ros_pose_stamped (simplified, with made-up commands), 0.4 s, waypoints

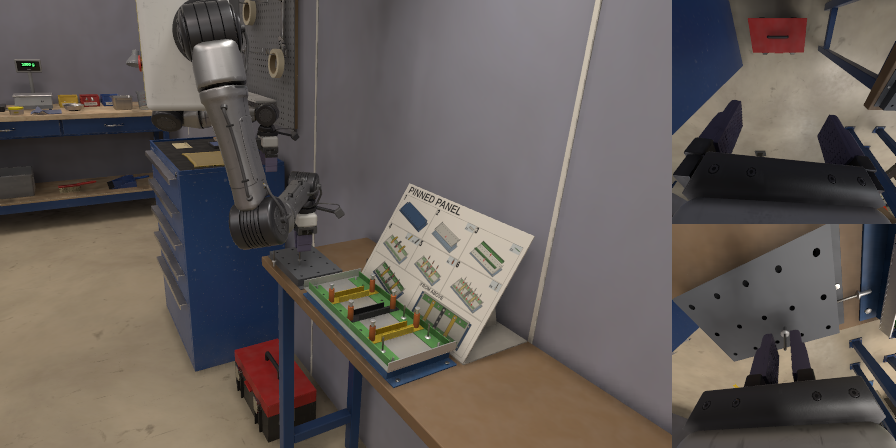R 278 -23 85, 0 0 -100, 1 -100 0, 18. L 265 410 210, 0 0 -100, 0 -100 0, 94. Base. Camera -41 -1246 625, 30 89 -35, 95 -31 3
right_pose: {position: {x: 0.2781, y: -0.0229, z: 0.0851}, orientation: {x: 1.000, y: 0.006, z: -0.001, w: 0.000}}
right_gripper: {position: 0.0177}
left_pose: {position: {x: 0.2646, y: 0.4104, z: 0.2104}, orientation: {x: 1.000, y: 0.000, z: 0.000, w: 0.000}}
left_gripper: {position: 0.0940}
base: {forward: 0.0000, left: 0.0000, turn_left: 0.000}

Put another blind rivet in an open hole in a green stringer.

right_pose: {position: {x: 0.2797, y: -0.0231, z: 0.0703}, orientation: {x: 1.000, y: 0.006, z: 0.000, w: 0.000}}
left_pose: {position: {x: 0.2645, y: 0.4107, z: 0.2106}, orientation: {x: 1.000, y: 0.000, z: 0.000, w: 0.000}}
base: {forward: 0.0000, left: -0.0002, turn_left: 0.000}
